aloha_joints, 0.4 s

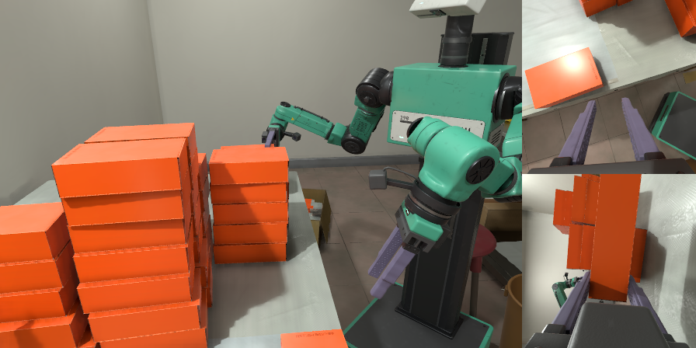R joints -29 21 79 101 118 -100 17, 266 -466 147, 83 53 -18, -12 -14 -98, 51. L joints 59 8 -24 67 43 -100 149, 621 113 147, 22 -34 -92, -84 -54 0, 40. Torso joints 685. Camera 1078 319 522, -65 -66 -37, -70 71 -4
[1.031, 0.148, -0.426, 1.168, 0.747, -1.738, 2.599, 0.50, -0.509, 0.360, 1.384, 1.769, 2.057, -1.738, 0.305, 0.64, 0.685]

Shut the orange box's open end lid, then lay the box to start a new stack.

[1.030, 0.149, -0.426, 1.165, 0.747, -1.736, 2.597, 0.50, -0.531, 0.411, 1.286, 1.454, 2.000, -1.745, 0.006, 0.60, 0.685]
